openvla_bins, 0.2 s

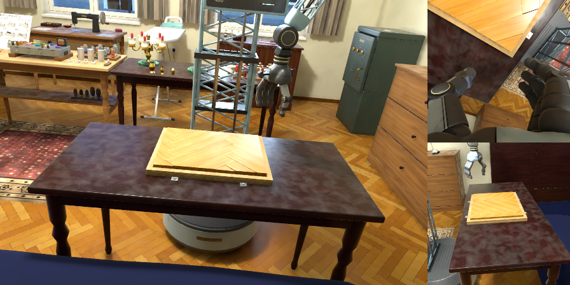R 248 -151 1336, -8 90 43, -42 -43 80, 99, tips 0 -62 176, 30 60 178, 0 60 178, -30 60 178. Camera 612, 8 -90 -43

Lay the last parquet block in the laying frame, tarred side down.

done
